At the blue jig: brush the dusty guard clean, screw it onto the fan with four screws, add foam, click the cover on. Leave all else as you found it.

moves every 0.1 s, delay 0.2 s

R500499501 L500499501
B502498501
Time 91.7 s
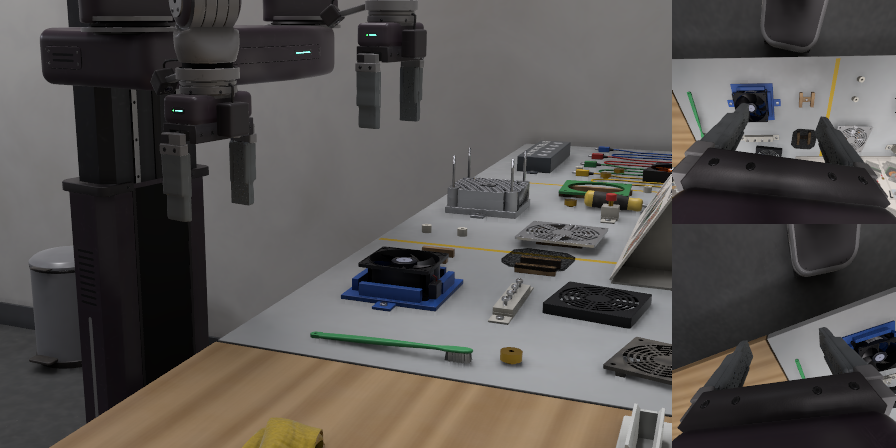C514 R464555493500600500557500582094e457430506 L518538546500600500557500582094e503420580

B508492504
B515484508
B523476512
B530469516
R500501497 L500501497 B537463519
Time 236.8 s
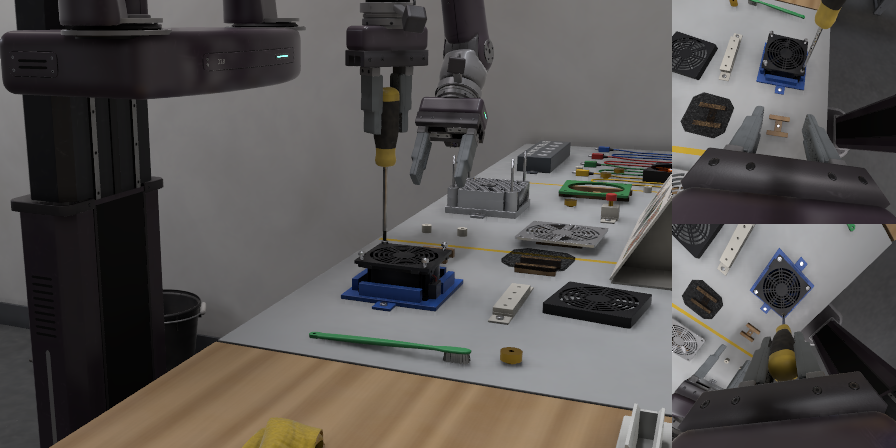C514 R516537532500600500407500464030e477423526 L535560559474574438408500539055e532450598

R498502501500559500500
R499502501500560500500
R499502501500560500500
R499502500500560499500
R498501500500559499500
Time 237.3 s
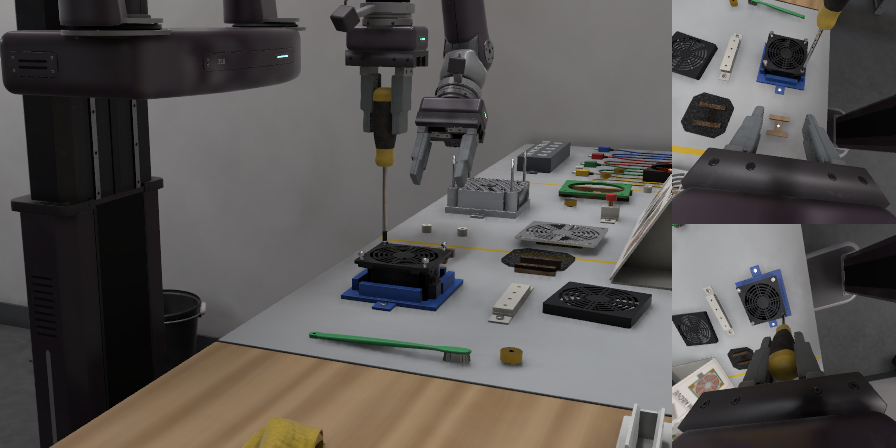C514 R516538533499600499425500566030e477423526 L535560559474574438408500539055e532450598

R499501500500559499500
R499501500500559500500
R500501500500559500500
R500501500500560500500
R499501500500560500500
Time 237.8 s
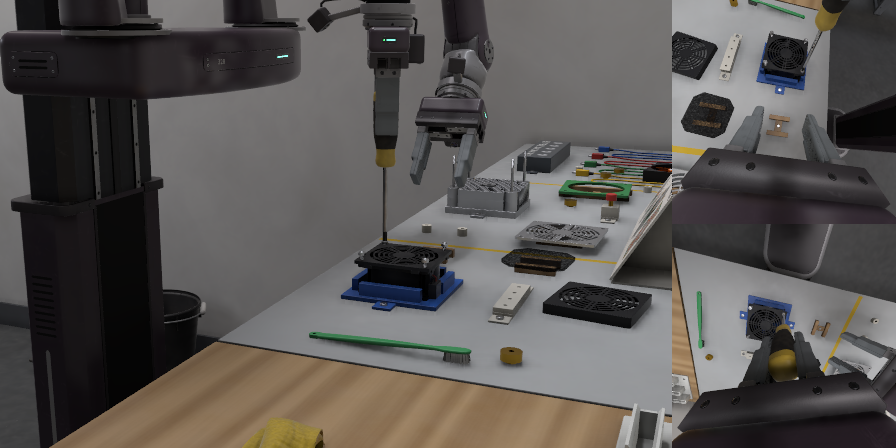C514 R516538533500600500522500597030e477423526 L535560559474574438408500539055e532450598

R499501500500559499500
R499501499500559499500
R500501499500559500500
R500501499500560500500
R499501499500560500500
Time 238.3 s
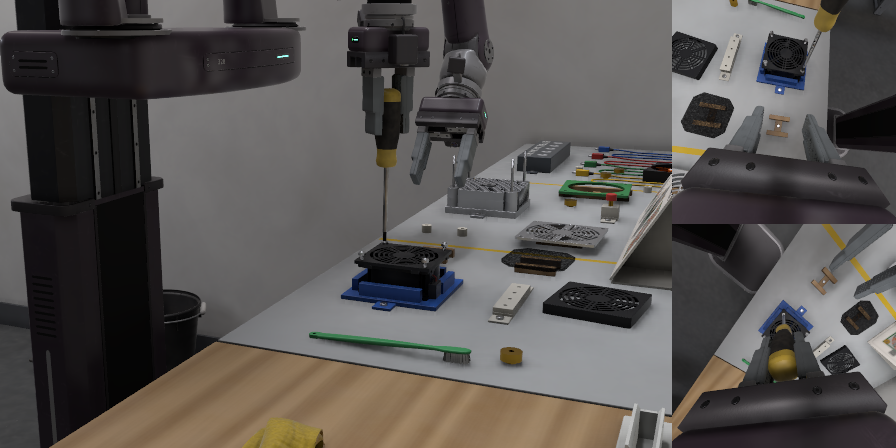C514 R516538533500600500597500526030e478423526 L535560559474574438408500539055e532450598

R499501499500559499500
R498501499500559499500
R499501499500559500500
R499501499500555500500
R499499499500532500500
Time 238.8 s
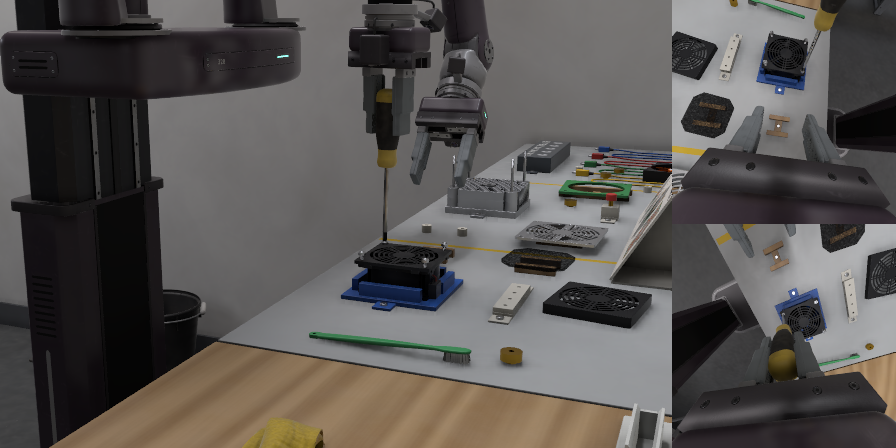C514 R517538532500600500568500426030e478423526 L535560559474574438408500539055e532450598

R498497500500507500500
R499494500500498500500
R499493500500494500500
R499495500500477500500
R499498501500459500500
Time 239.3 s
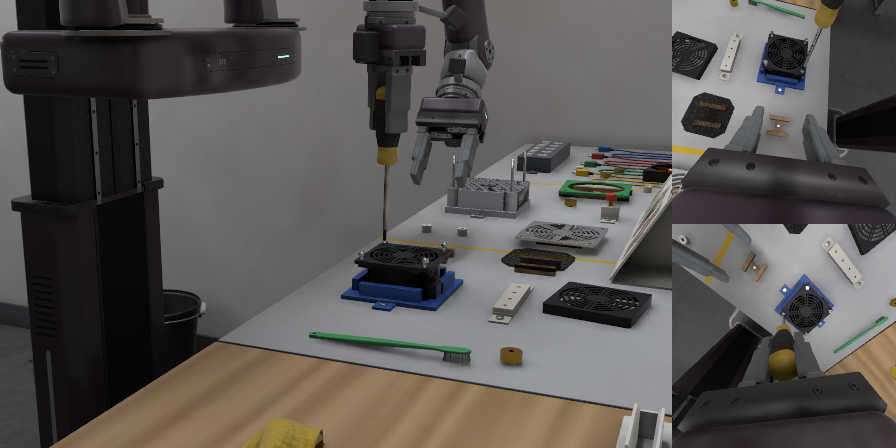C514 R517536532500600500549500413030e477422526 L535560559474574438408500539055e531450598

R499499501500450500500
R498499501501448500500
R498499500501447500500
R498499500501447500500
R498500500500447500500
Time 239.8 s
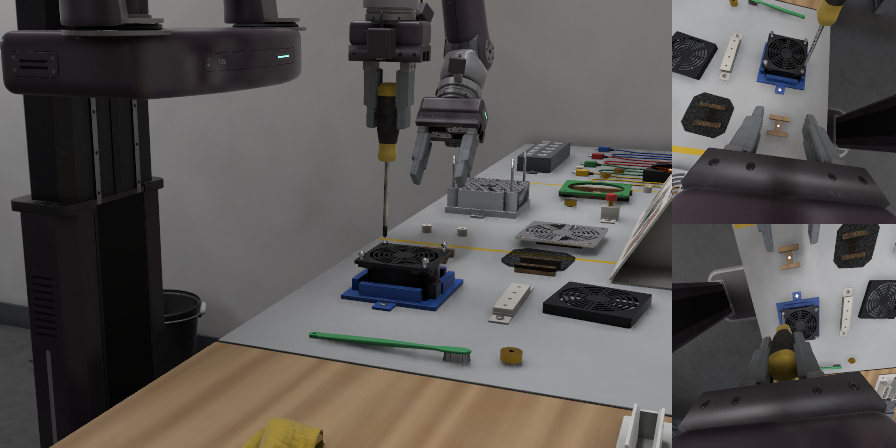C514 R517536533500600500598500483030e477422526 L535560559474574438408500539055e532450598

R498500500500447500500
R498499500501448500500
R498499500501448500500
R498499500500447500500
R498500500500447500500
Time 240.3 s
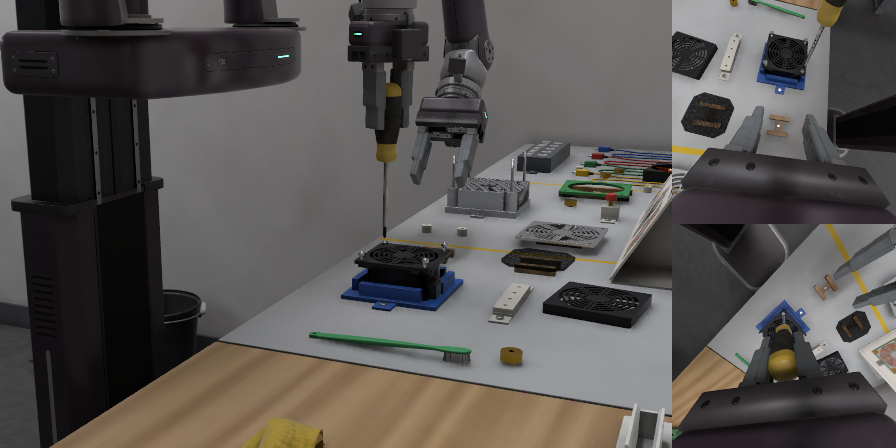C514 R516536533500600500569500572030e477422526 L535560559474574438408500539055e532450598

R498499500500447500500
R498499499500447500500
R498499499501447500500
R498500499501451500500
R499504499500469500500
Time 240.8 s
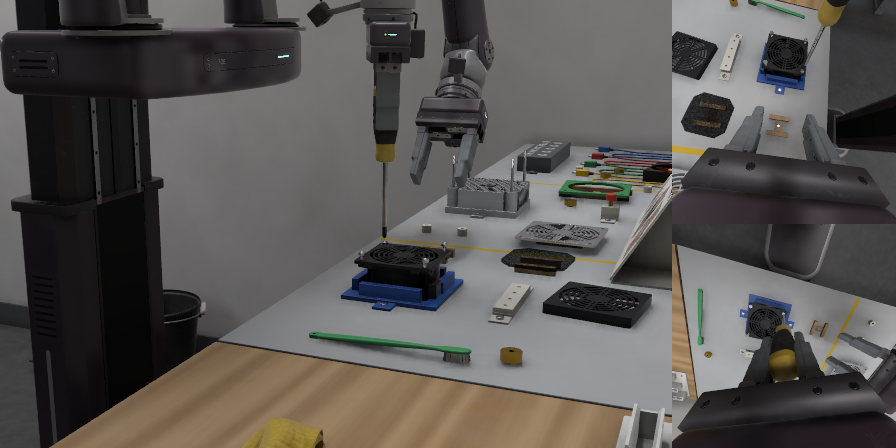C514 R516536533499600500478500598030e477422526 L535560559474574438408500539055e532450598

R499507500
hold
R498501500500500499500
hold
hold
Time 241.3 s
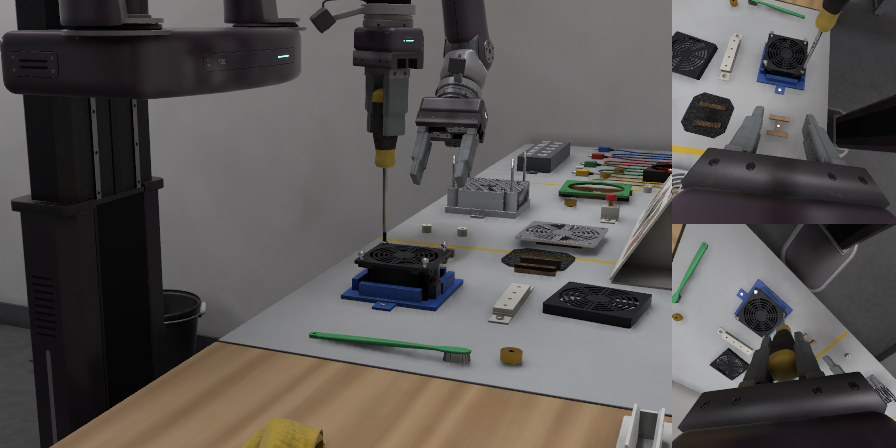C514 R516538533500600499452500588030e478423527 L535560559474574438408500539055e532450598

R500501500500523500500
R500501501500545500500
R500501501500553500500
R500501500500554499500
R500501500500555499500
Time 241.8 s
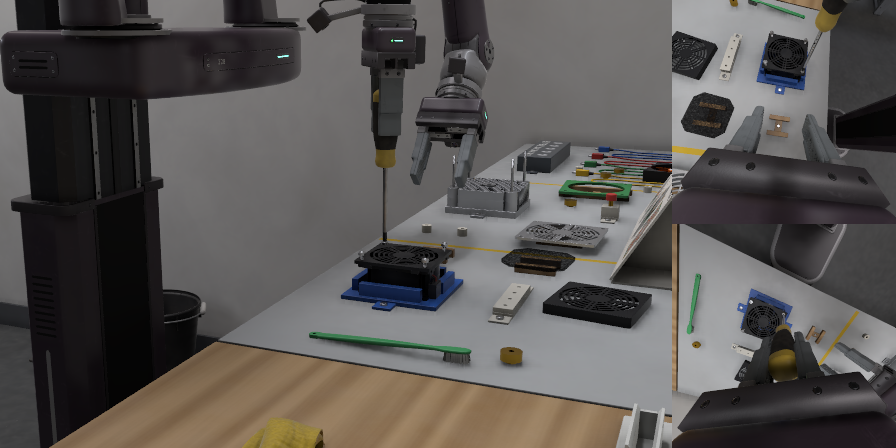C514 R516538533499600499501501600030e478423527 L535560559474574438408500539055e532450598

R500501500500555499500
R500501499500555499500
R500501499500556499500
R499501499500556499500
R498501498500553500500
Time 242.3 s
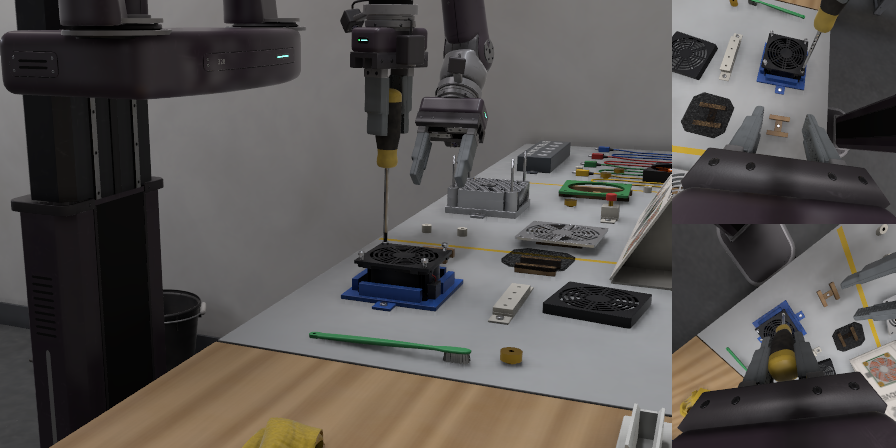C514 R517538533500600500585500553030e478423527 L535560559474574438408500539055e532450598

R498501498500541500500
R499499500500482500500
R499499501
hold
hold
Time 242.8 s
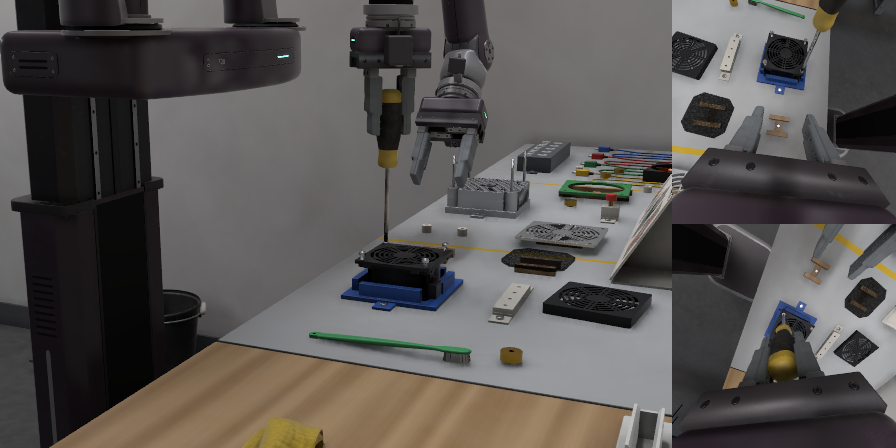C514 R517538533499600499594501533030e478423527 L535560559474574438408500539055e532450598

hold
R499499500500503499500
R499499500500506499500
R499499500500505499500
hold
hold
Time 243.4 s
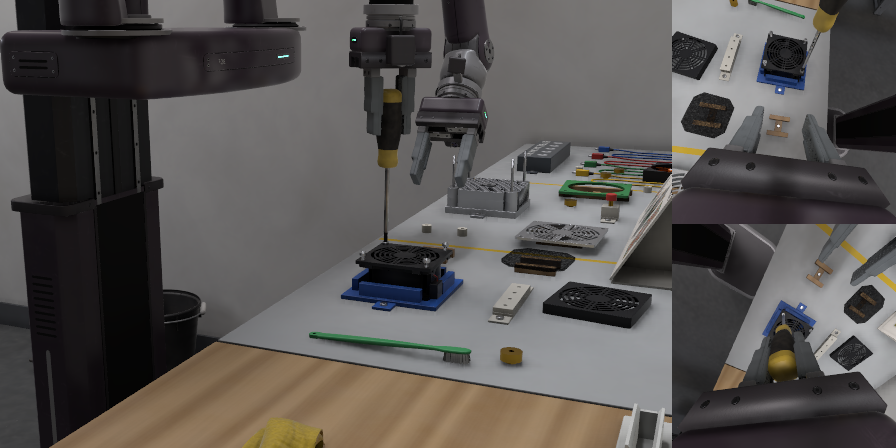C514 R517538533500600499596500528030e478423527 L535560559474574438408500539055e532450598

R498496499501500499500
R498492499
R498491499
R499491499500496500500
R500494495500478500500
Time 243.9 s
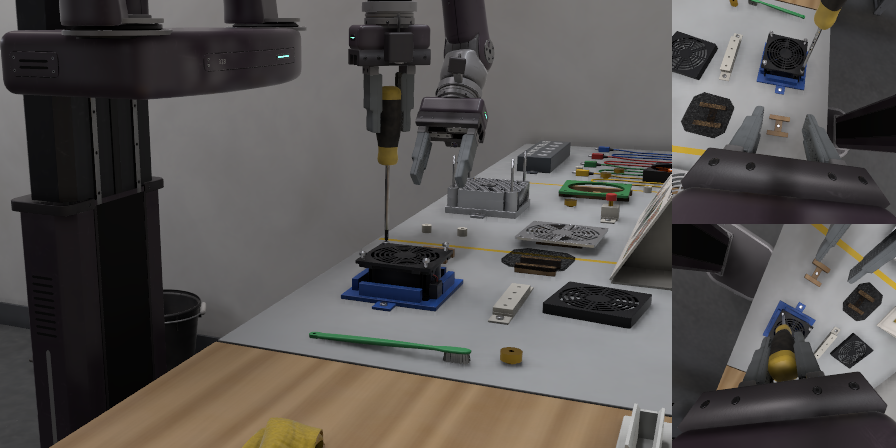C514 R517536533501600500596499527030e476421526 L535560559474574438408500539055e532450598

R502497491500459500500
R503499489500449500500
R502499488499447500500
R502499487499447499500
R502499487500447500500
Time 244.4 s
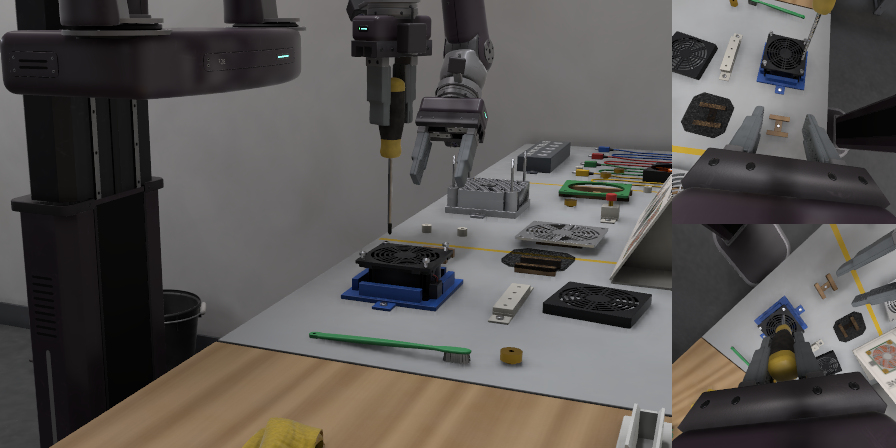C514 R518534529500600501563499577030e476421524 L535560559474574438408500539055e532450598

R502499488500447500500
R502499487500447500500
R502499487499447499500
R502499487499447499500
R502499487500446500500
